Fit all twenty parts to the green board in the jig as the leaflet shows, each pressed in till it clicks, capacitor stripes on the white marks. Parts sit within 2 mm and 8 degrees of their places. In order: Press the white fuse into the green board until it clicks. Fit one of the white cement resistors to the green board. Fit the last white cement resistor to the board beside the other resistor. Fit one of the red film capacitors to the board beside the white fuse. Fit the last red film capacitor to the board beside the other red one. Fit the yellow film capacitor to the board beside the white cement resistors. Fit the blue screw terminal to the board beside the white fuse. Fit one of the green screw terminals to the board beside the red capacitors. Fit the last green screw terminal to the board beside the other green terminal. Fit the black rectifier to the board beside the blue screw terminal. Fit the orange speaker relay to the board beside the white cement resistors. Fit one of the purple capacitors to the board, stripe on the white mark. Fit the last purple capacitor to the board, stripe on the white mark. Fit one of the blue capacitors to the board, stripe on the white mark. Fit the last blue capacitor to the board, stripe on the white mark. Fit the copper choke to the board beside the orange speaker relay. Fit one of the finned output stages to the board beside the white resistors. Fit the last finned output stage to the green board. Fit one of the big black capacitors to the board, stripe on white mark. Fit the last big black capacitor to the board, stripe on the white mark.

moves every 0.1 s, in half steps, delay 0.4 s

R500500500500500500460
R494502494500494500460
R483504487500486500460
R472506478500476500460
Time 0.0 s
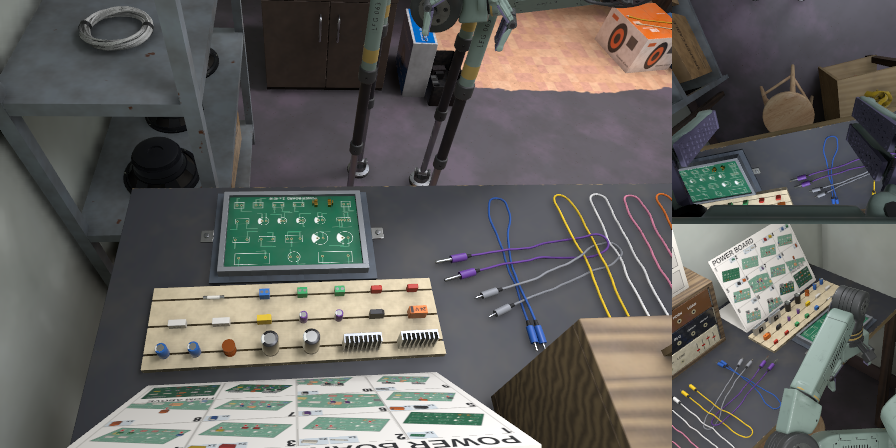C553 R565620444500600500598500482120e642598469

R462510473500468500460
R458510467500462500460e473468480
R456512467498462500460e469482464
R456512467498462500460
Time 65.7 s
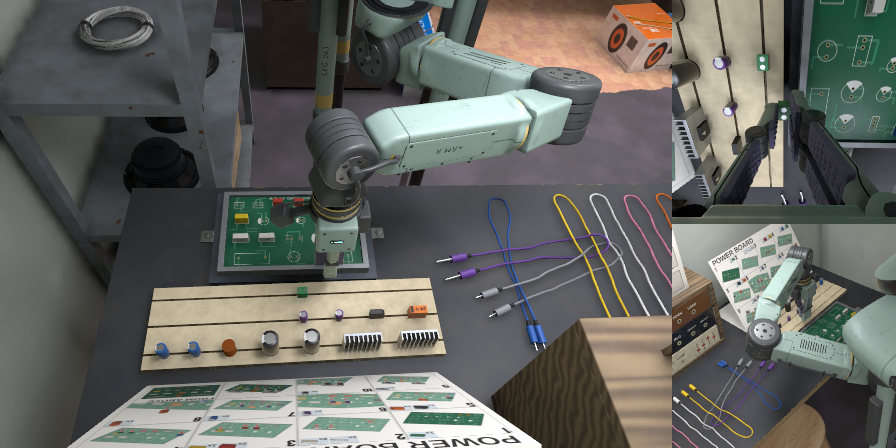C553 R504656349500600499492501600011e585606384

R431502579
R435504573
R448510558e452504475
R465520541e466530472
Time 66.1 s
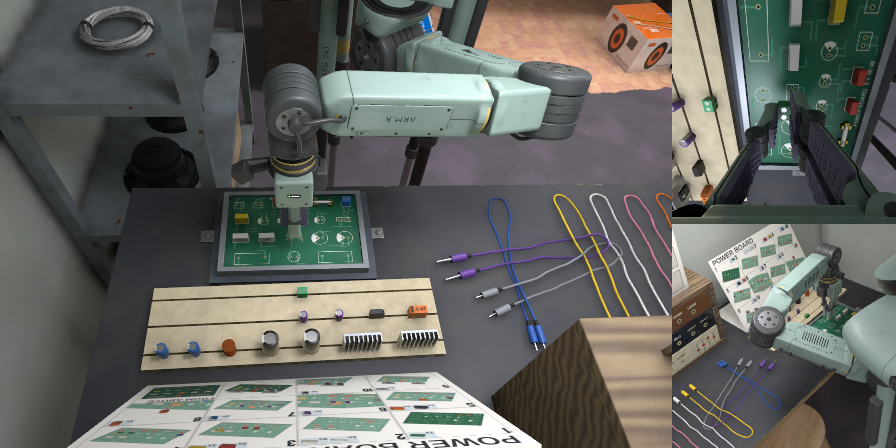C553 R489655367501600500493500600011e576601380

R480524524e480540475
R493520509
R498512502
hold
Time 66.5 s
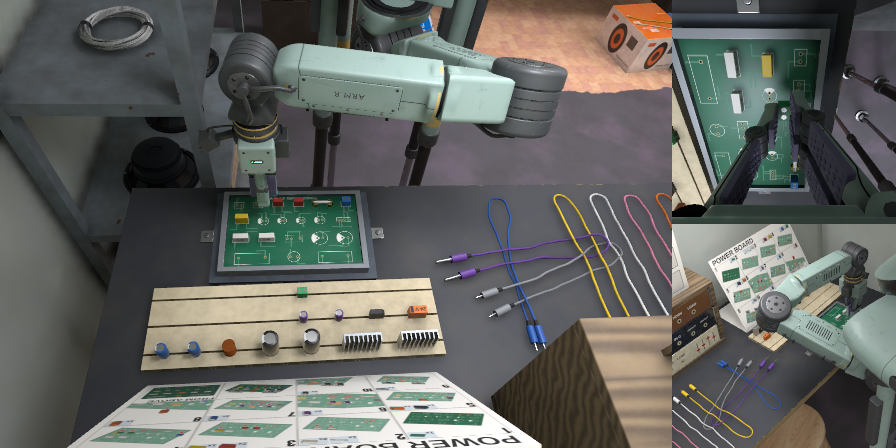C553 R477657381501600500493500600011e566601375

hold
hold
R502500500
R502502500498500500500
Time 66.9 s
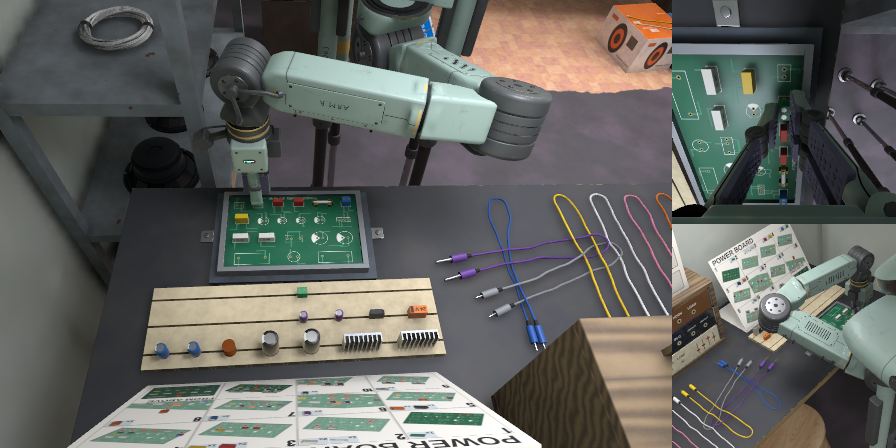C553 R475660383500600500493500600011e565605373

R502504500
R500506500
R500510500
R500512500
R500512500
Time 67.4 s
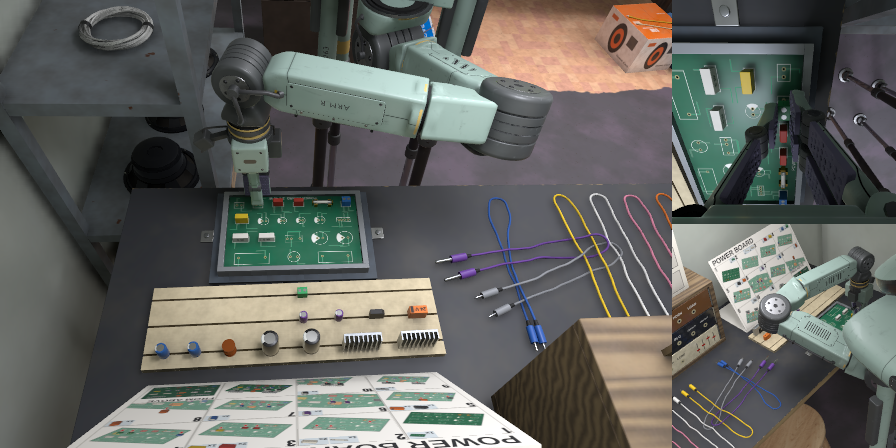C553 R476661383500600499493501600011e565605373

R500512500
R500512500
R500514500
R500516500
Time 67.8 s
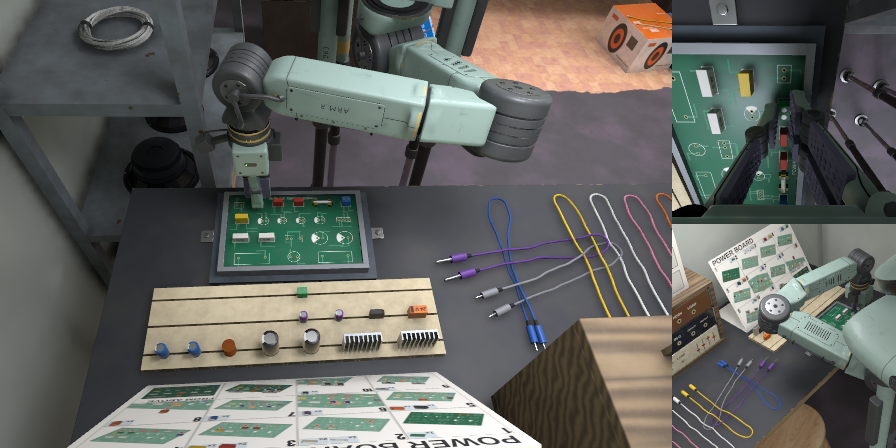C553 R476663382500600499493501600011e565606373

R500512500
R500506500
R500500500
hold
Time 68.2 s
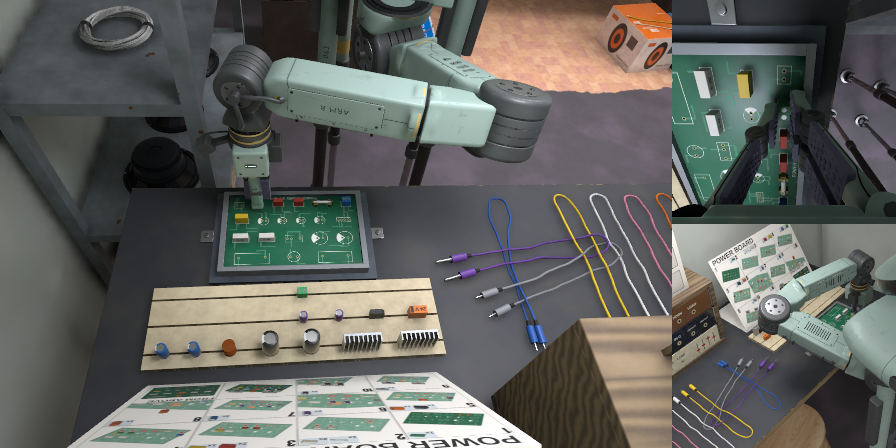C553 R476663383500600499493501600011e565606373

hold
R500500500500500500510
hold
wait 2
R500496500
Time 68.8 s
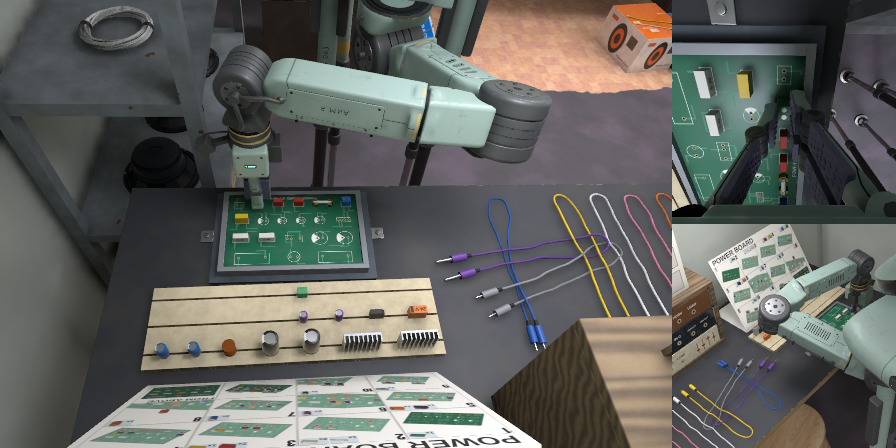C553 R475663382500600499493501600011e565606373

R502482498
R505470490
R521474458
R537484423
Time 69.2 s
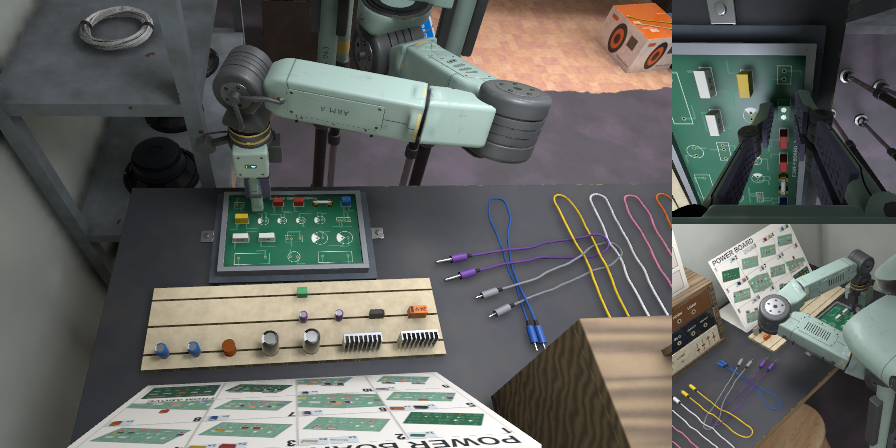C553 R476663382500600499493501600021e565606373

R547494404
R549500400
R549500400500498500500
R549500402
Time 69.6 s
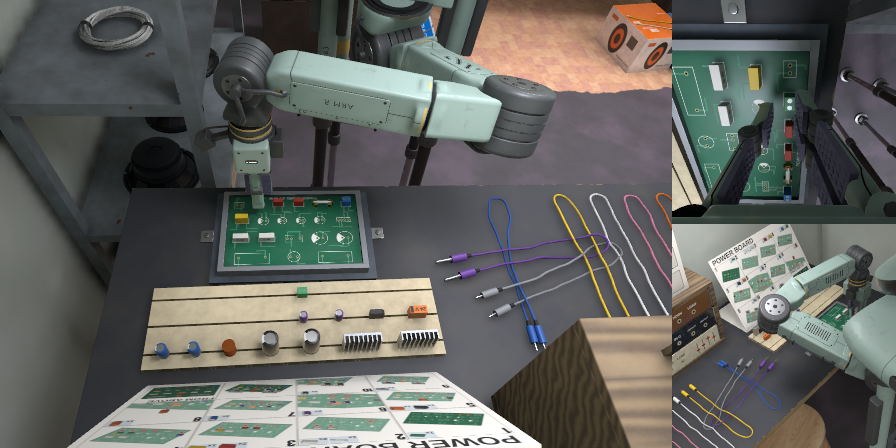C553 R478658377500600499493501600021e569605375

R545502407
R540504417
R531510434
R521516456
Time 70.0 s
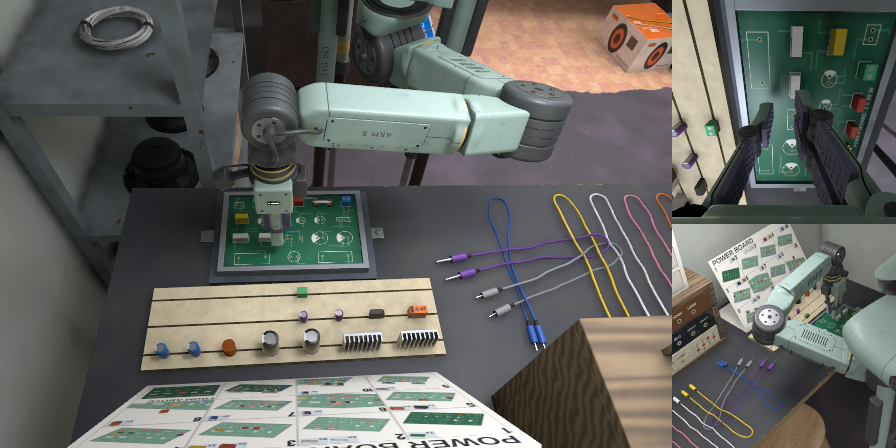C553 R489658356500600500492500600021e576609377

R511516479
R504512494
R500508500
hold
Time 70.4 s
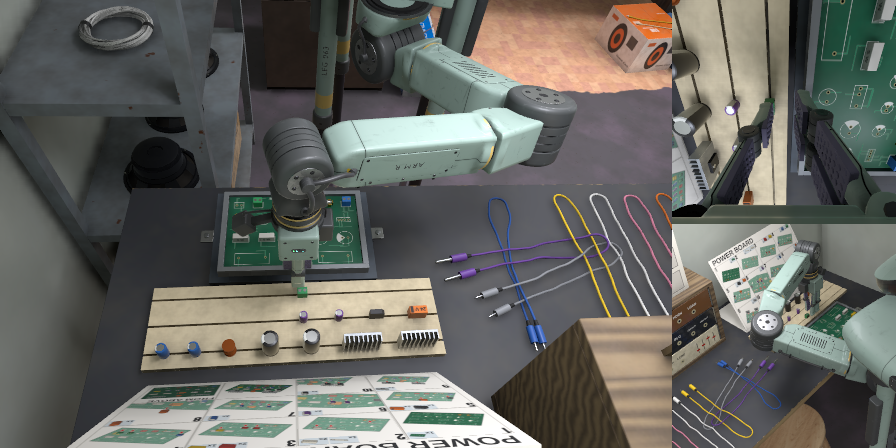C553 R496659340500600500492500600021e578612377

hold
hold
R500510500
R500518500
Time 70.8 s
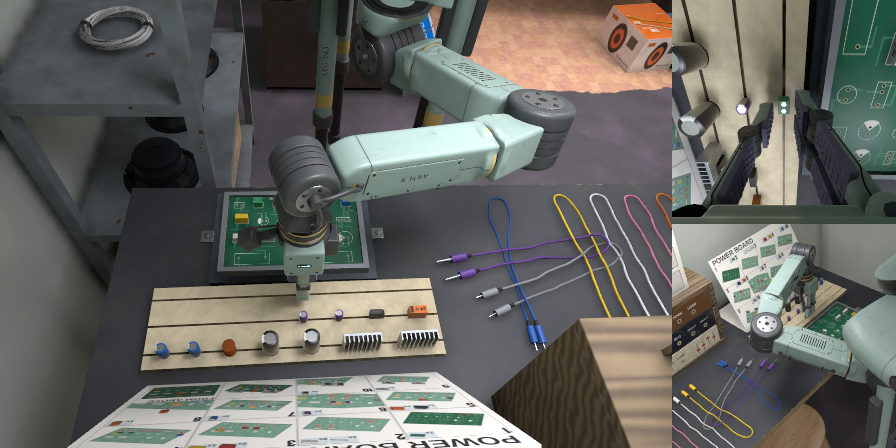C553 R497661339500600500492500600021e578613377

R500518500
R500510500
R500504500
hold
hold
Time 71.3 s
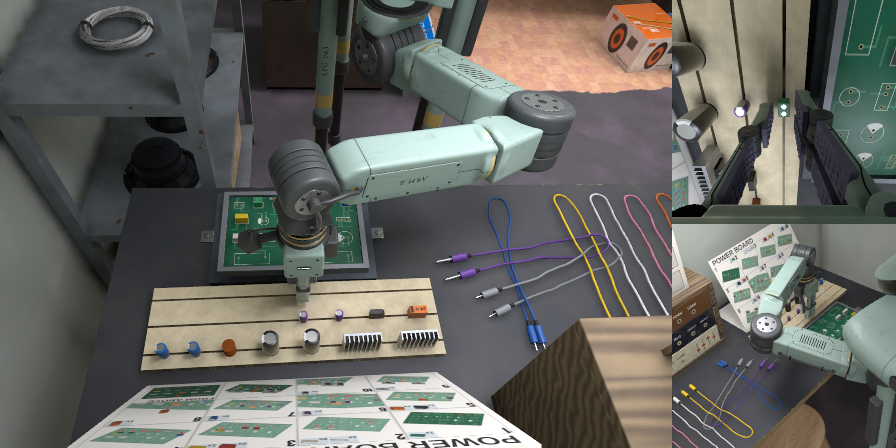C553 R497664339500600500492500600021e578614377

R500500500500500500479
hold
hold
hold
hold
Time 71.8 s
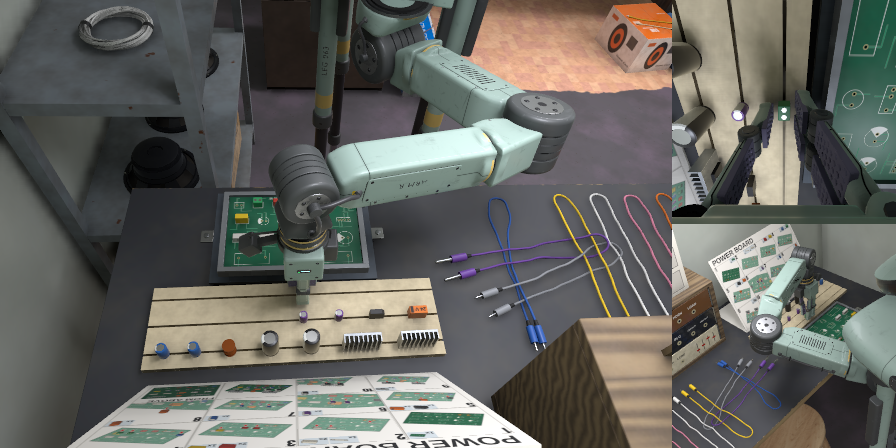C553 R497665339500600500492500600021e578614377

hold
hold
hold
hold
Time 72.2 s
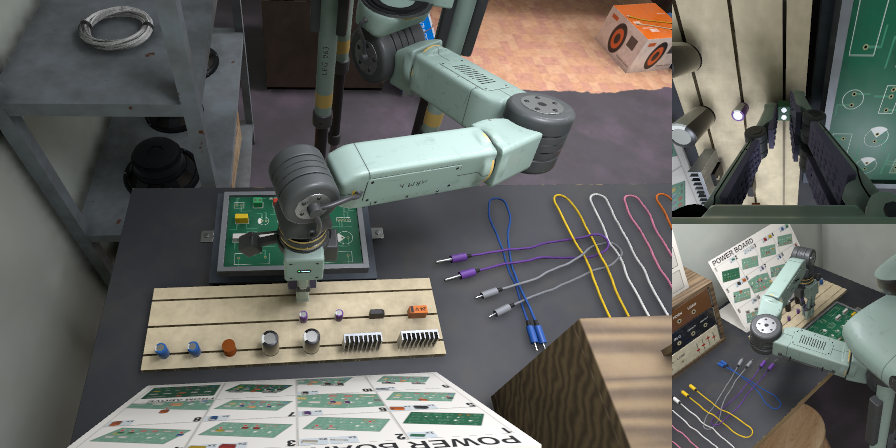C553 R497665339500600500492500600011e578614377

hold
R500492500
R500476500
R489460515
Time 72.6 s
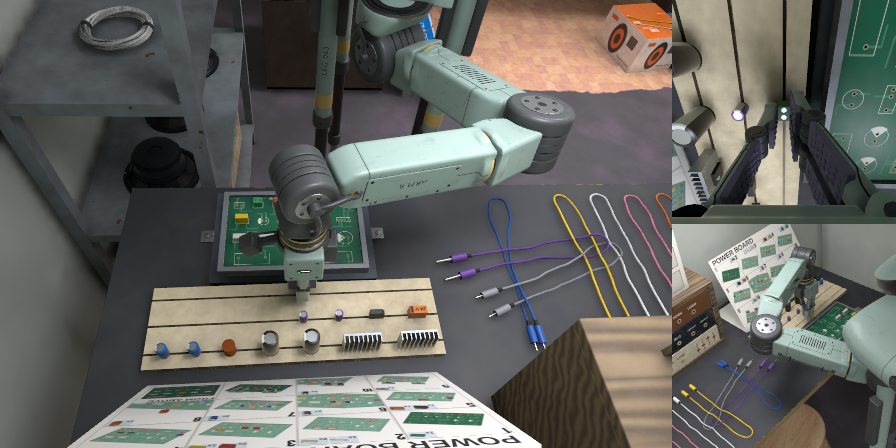C553 R497665339500600500492500600011e578614377

R473448538
R458456561
R447474576
R440490585502502500500
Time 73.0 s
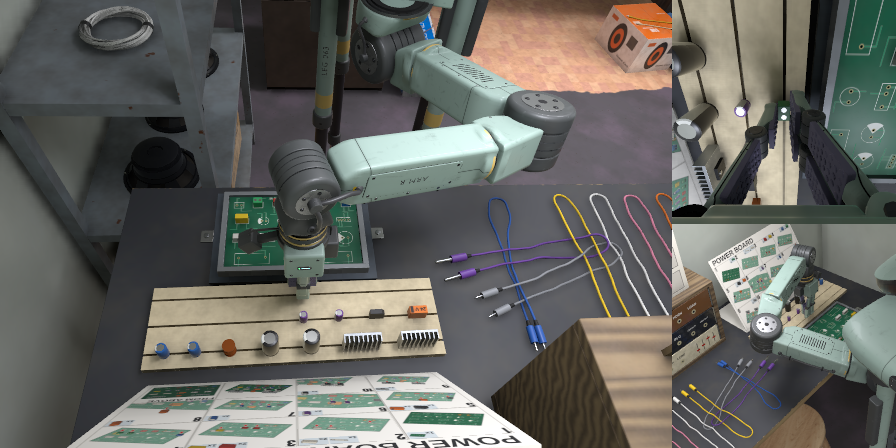C553 R496660340500600500492500600011e578612377

R438498587
R440500589
R440500589
R442502582
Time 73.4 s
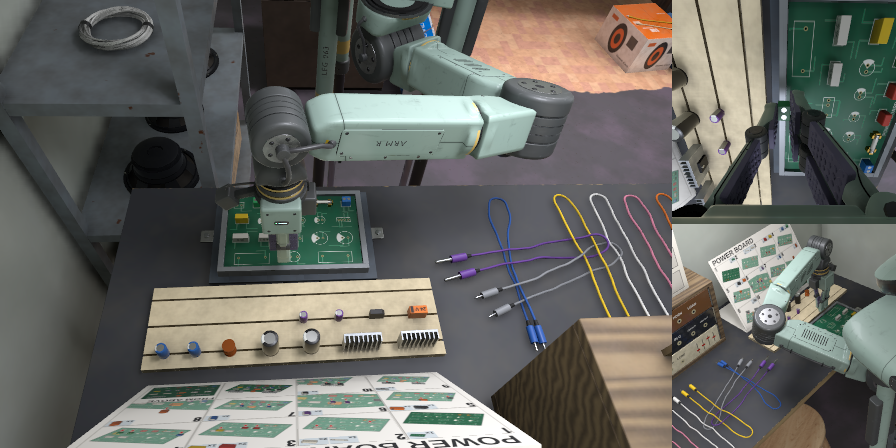C553 R486654354500600499493501600011e573606376

R447508576
R456518561e459502485
R473528538
R485530519
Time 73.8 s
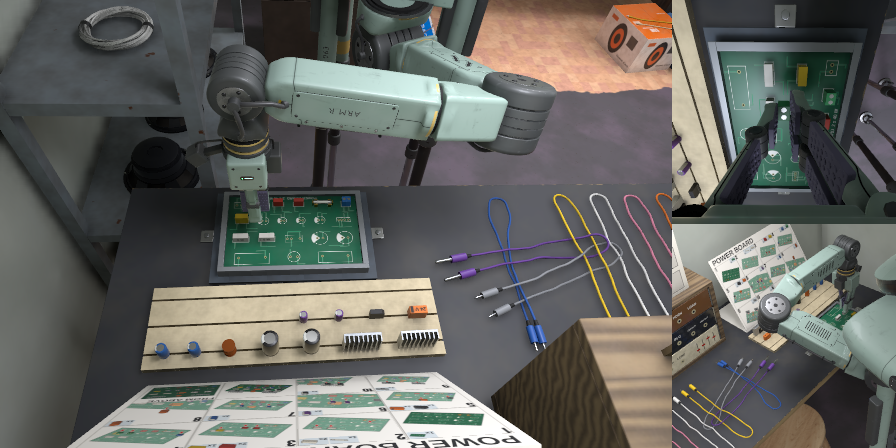C553 R474654372501600499493501600011e563602374

R494522506
R498512502
hold
hold
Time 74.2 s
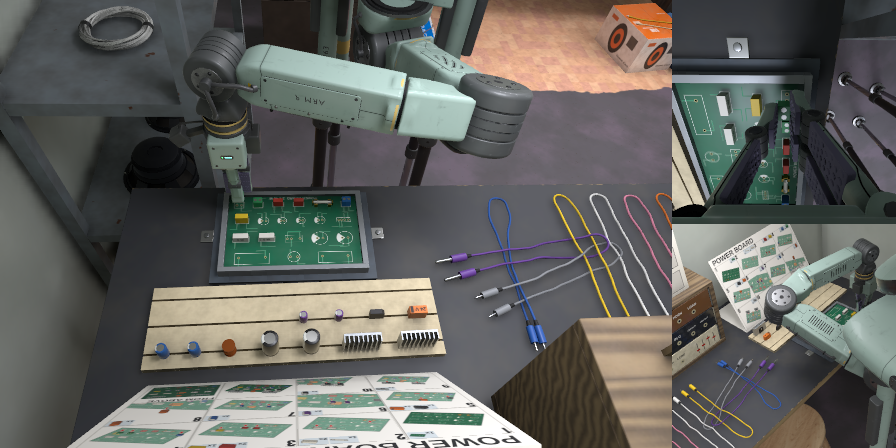C553 R467659382501600500493500600011e557603371

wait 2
R500502500498500498500
R500504500
R500506500
R500510500
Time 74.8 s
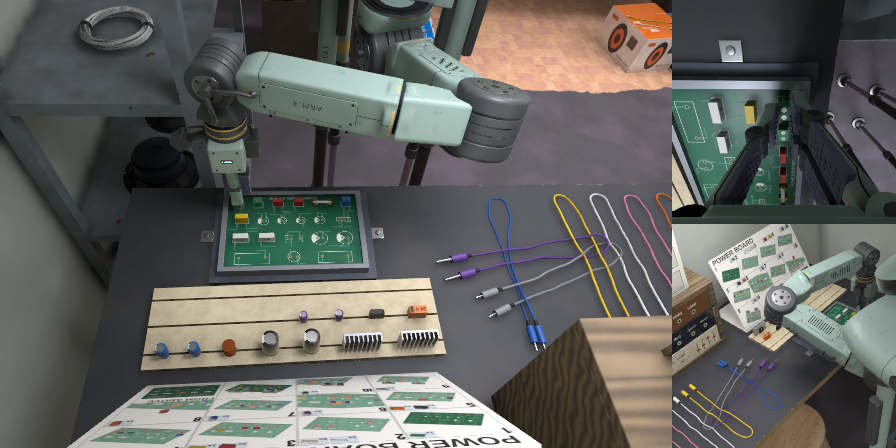C553 R467660382500600500493500600011e556604371

R500512500
R500512500
R500510500
R500512500
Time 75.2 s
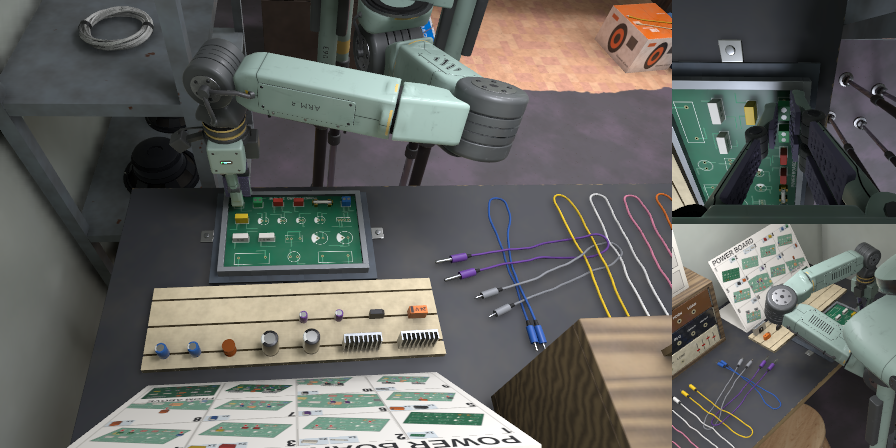C553 R467662382501600499493501600011e556604371

R500516500
hold
hold
R500508500
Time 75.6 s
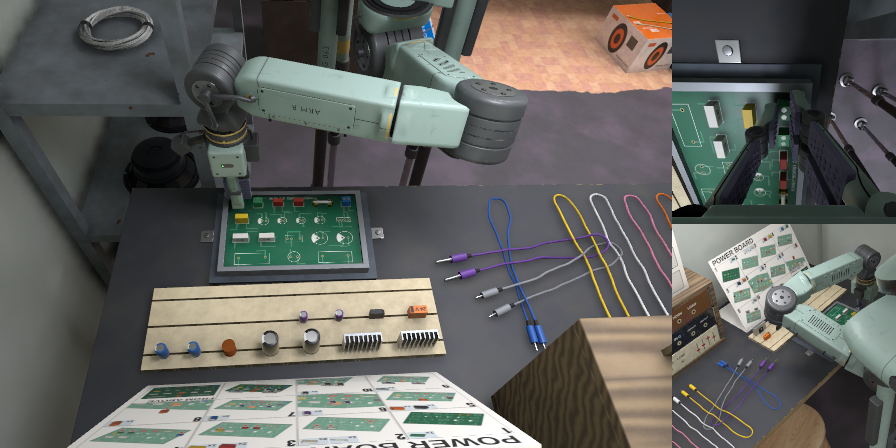C553 R467663382501600499493501600011e556604371

R500502500
R500500500
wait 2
R500500500500500500510
R500500500500500500506
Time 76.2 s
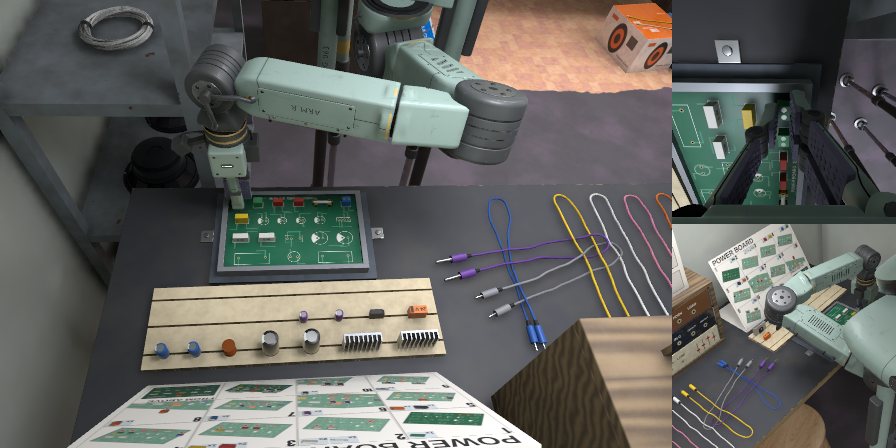C553 R467663382501600499493501600011e556604371

hold
hold
R500490500
R500476500
R515470487
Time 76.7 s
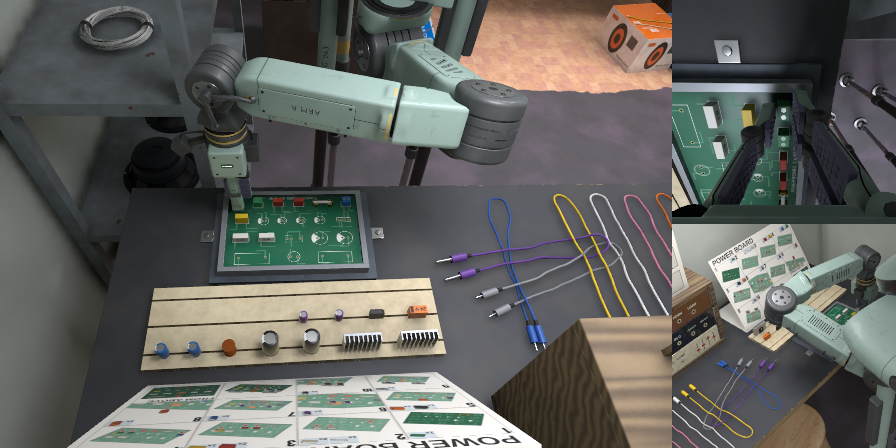C553 R467663382501600499493501600017e556604371

R543482461
R568494441
R579500432
R581500430
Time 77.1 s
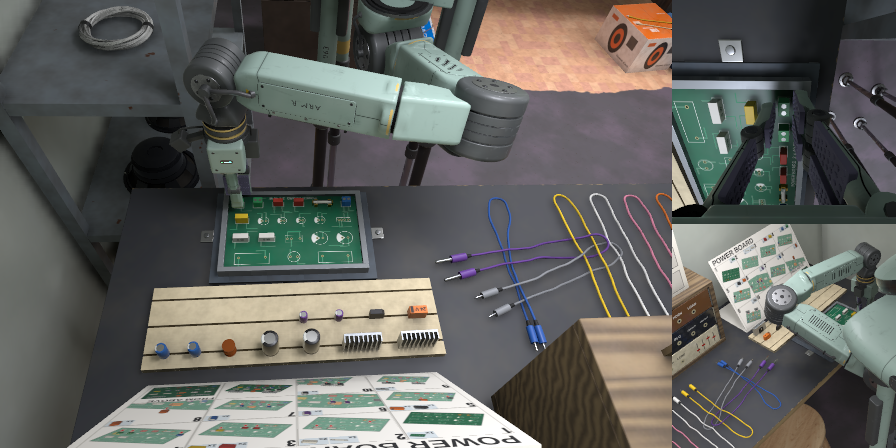C553 R468659381501600499493501600017e557603371

R581500430
R579500430
R581500430500498500500
R579500430
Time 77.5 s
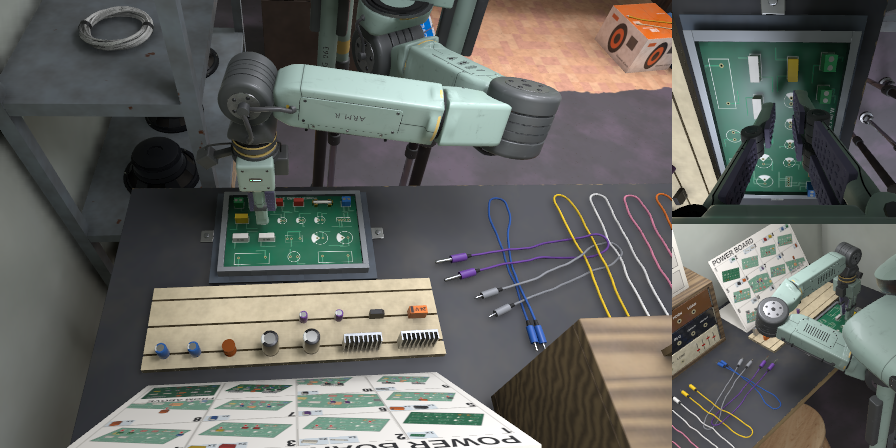C553 R483658368501600499493501600017e572606376

R581500428
R579500430
R579502432500500500500
R575502434
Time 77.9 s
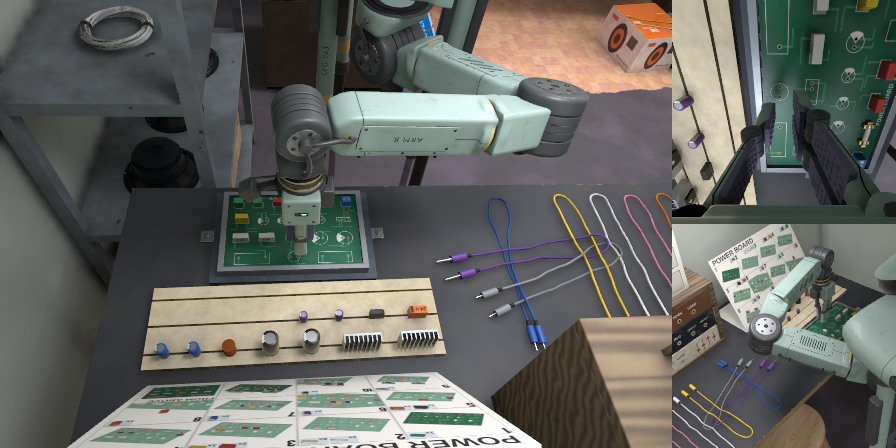C553 R500658353500600500492500600017e585610382

R570500439
R557500450e511484515
R543504461e507478514
R530506474e505488508
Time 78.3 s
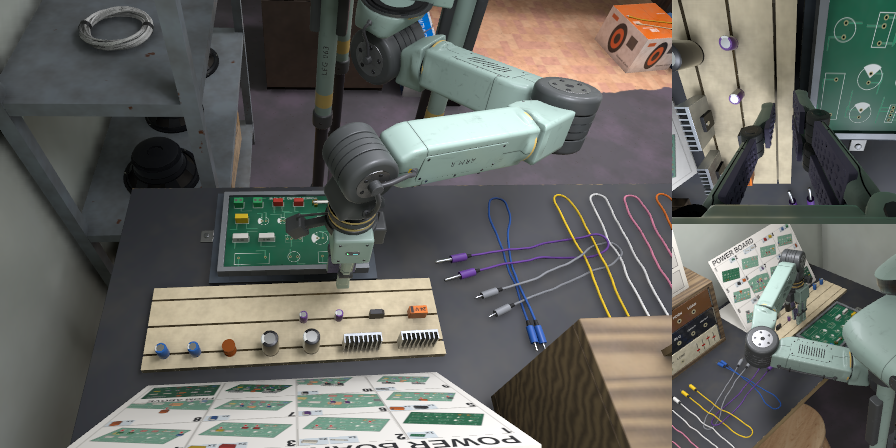C553 R517658339499600500492500600017e592613387

R511510489e502500502
R502510498
hold
hold
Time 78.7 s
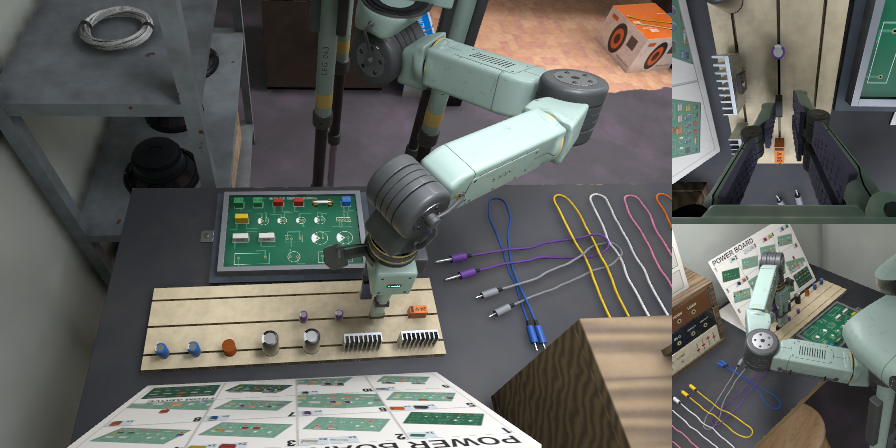C553 R526659330500600500492500600017e593611389

hold
R500512500
R502522502
R502522502
R500514500
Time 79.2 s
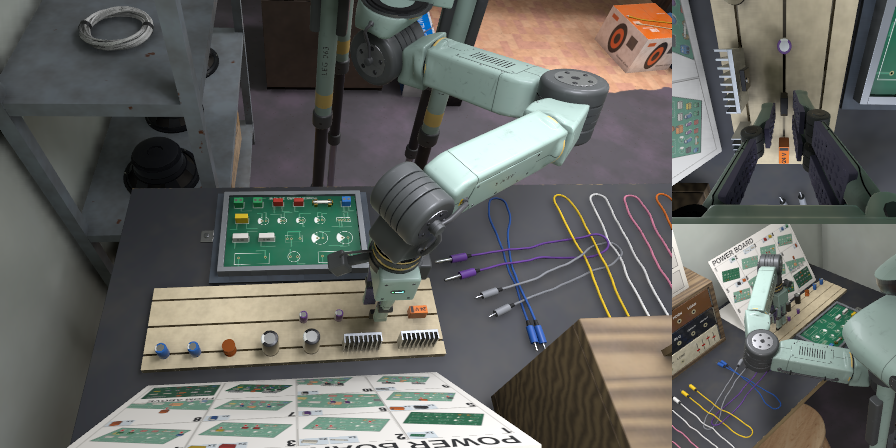C553 R527660330500600500492500600017e594611389

R500506500
hold
hold
hold
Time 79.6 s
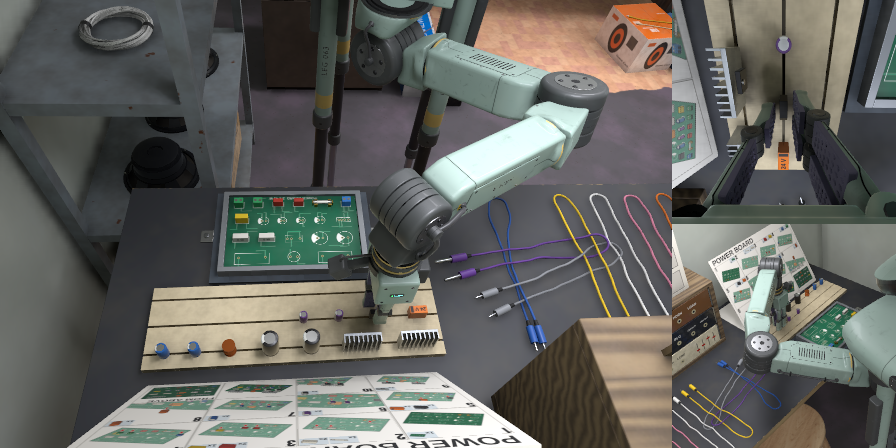C553 R527664330500600500492500600017e595613389

R500500500500500500483
hold
hold
hold
hold
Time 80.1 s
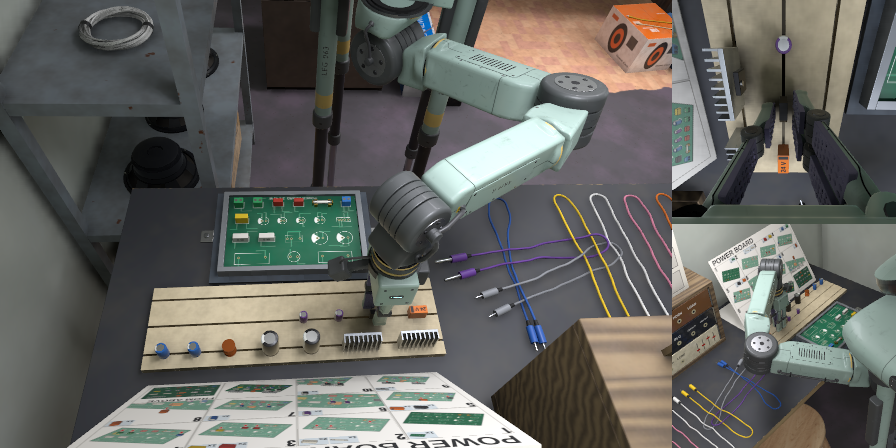C553 R527664330500600500492500600017e595613389

hold
hold
hold
hold
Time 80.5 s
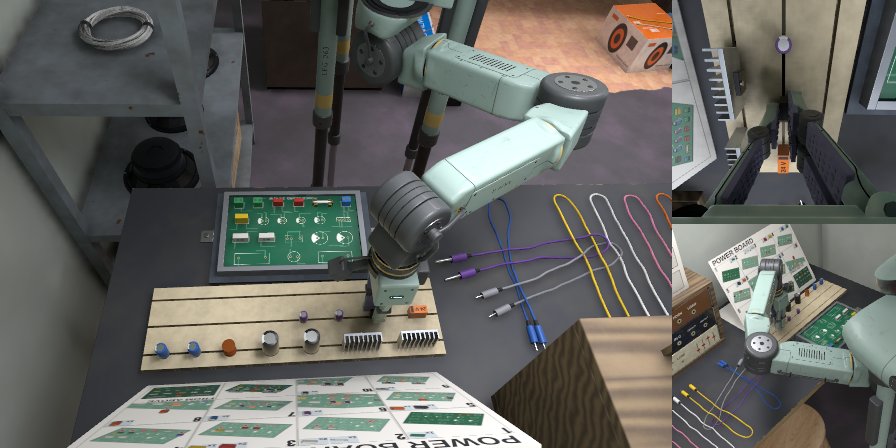C553 R527664330500600500492500600008e595613389

hold
R500490500
R500474502
R494464523
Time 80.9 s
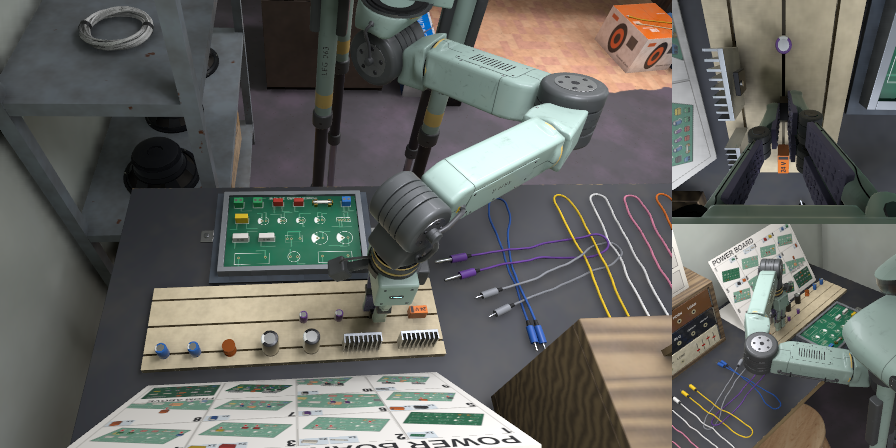C553 R527664330500600500492500600007e595613389

R484464557
R476476588
R471488602
R470498608502502500500
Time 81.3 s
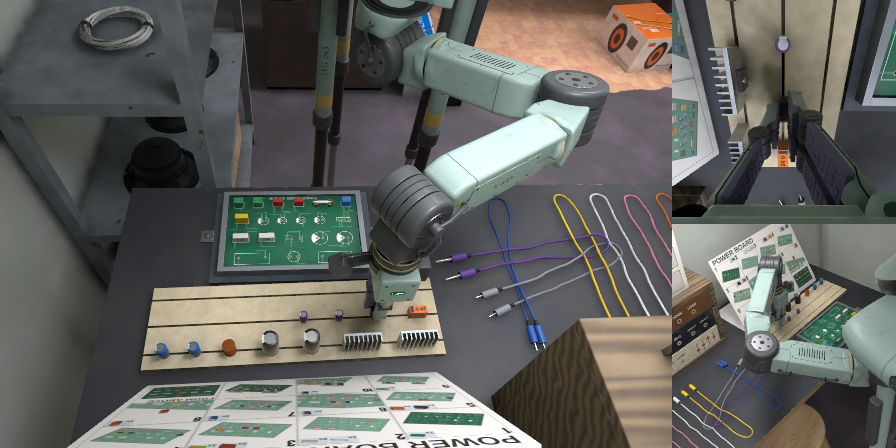C553 R527660332500600500492500600007e595611390

R470500608
R471500604
R473502598
R478506582
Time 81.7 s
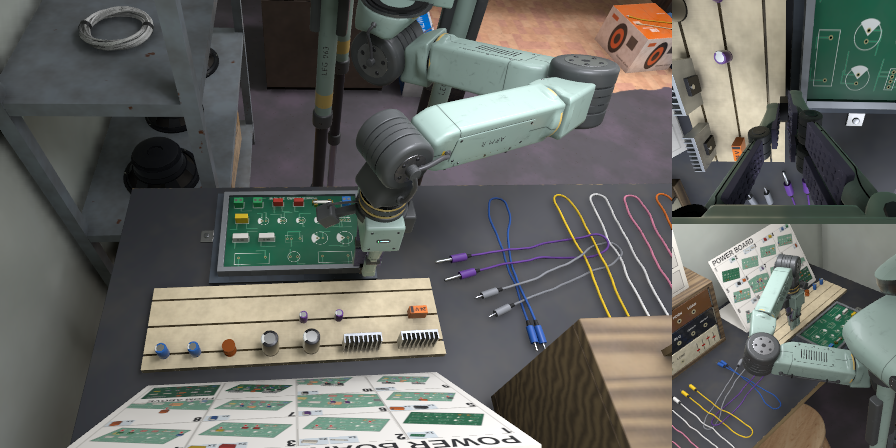C553 R521657351500600499493501600007e599607396

R482512559
R488516535
R495516514
R498512504
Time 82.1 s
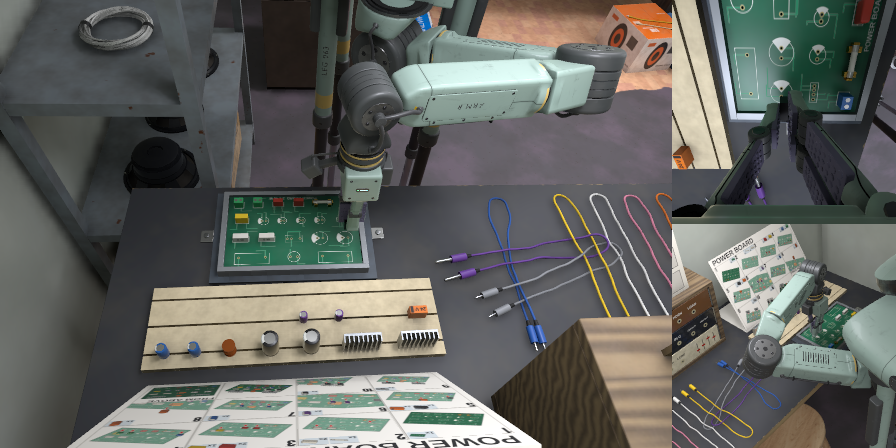C553 R516657371500600499493501600007e601605400

hold
hold
hold
R500500500502500500500
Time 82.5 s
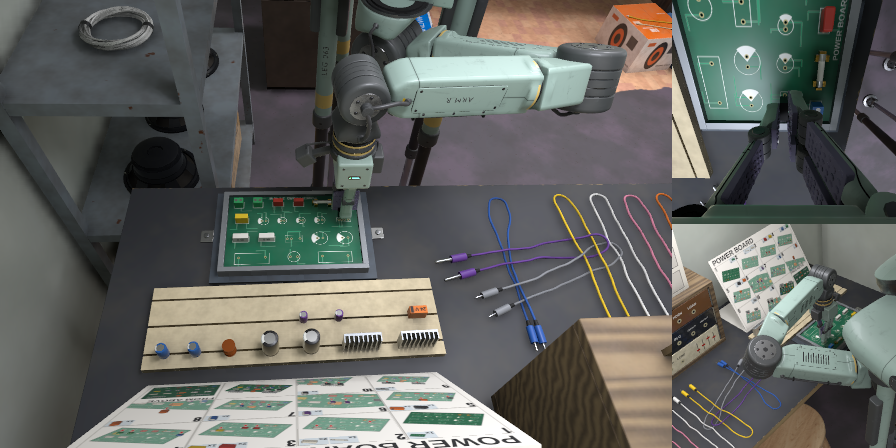C553 R514660376500600500493500600007e601606400

R500502500502500498500
R500504500
R500506500
R500510500
R500512500
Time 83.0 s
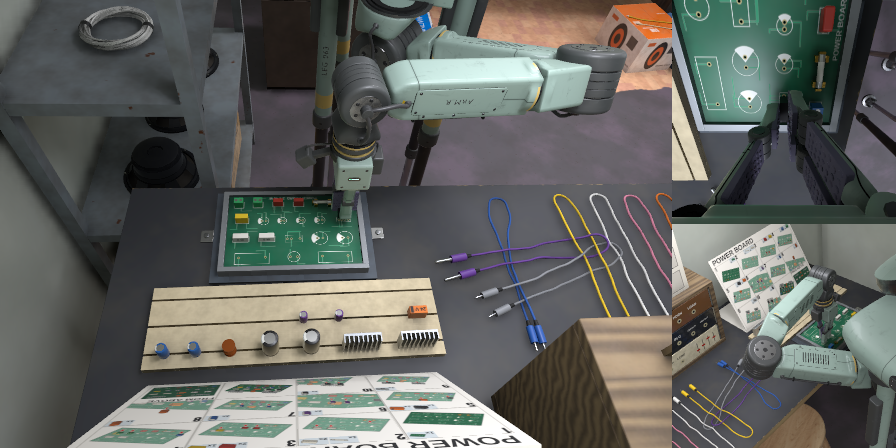C553 R514660376500600501493499600007e601606399

R500512500
R500512500
R500514500
R500516500
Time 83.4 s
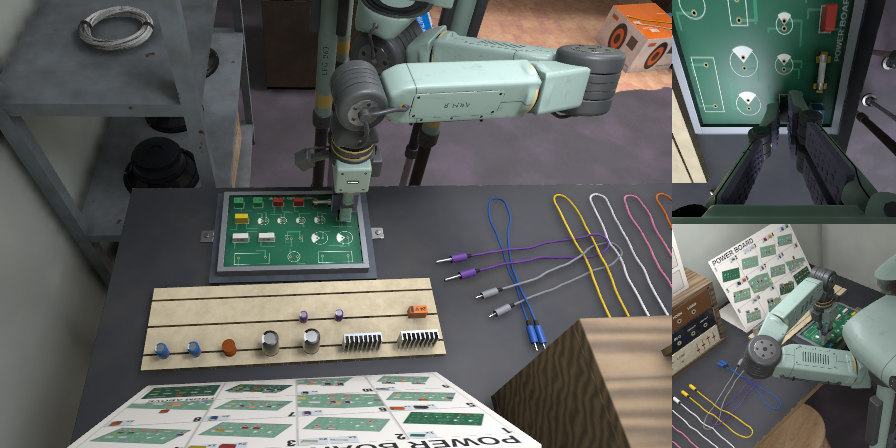C553 R514662376501600501493499600007e601606399

R500516500
hold
R500508500
R500502500
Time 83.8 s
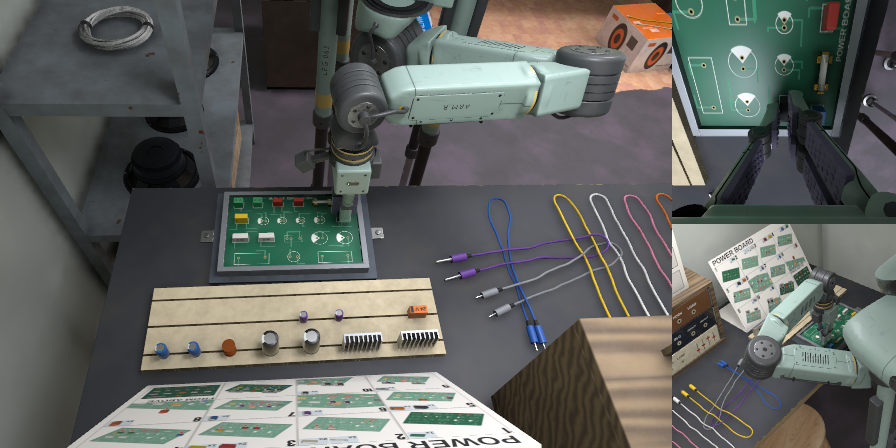C553 R514663376501600500493500600007e601607399

hold
R500500500
hold
hold
R500500500500500500513
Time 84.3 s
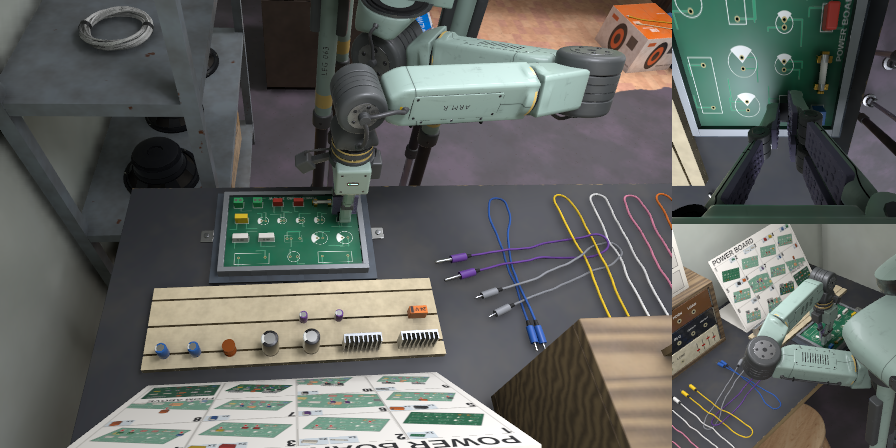C553 R514663376501600501493500600007e601607399

hold
hold
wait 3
R500492500
R500478498
